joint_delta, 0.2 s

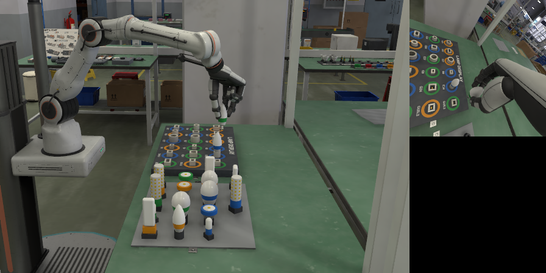R joints 20 27 71 12 86 -107, 700 -88 233, 1 -1 -100, 59 81 -1, 26, tips 21 42 176, 34 89 178, 9 90 177, -15 61 79, -31 59 72. Torso joints 418. Base. Camera 678 -1632 662, -3 95 -32, 100 3 1

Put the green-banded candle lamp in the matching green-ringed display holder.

R458486537505512453485t502515497i499491498m501494498r500501500l501500500 B500500500
